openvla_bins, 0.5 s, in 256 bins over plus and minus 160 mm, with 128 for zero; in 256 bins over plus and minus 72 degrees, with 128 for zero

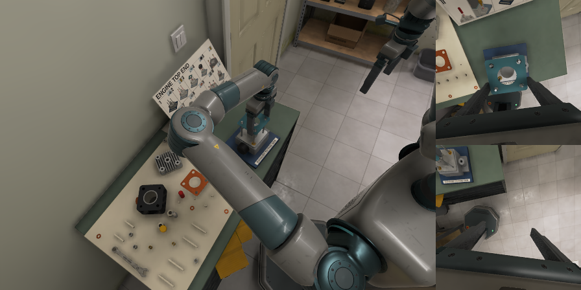R 567 -233 870, 7 52 85, 78 -56 28, 128. L 165 -90 985, 7 51 85, 64 -68 36, 103. Base. Camera 988, -6 -51 -86

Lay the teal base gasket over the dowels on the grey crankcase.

128 128 128 128 128 128 255 131 152 167 128 128 128 202 128 128 128
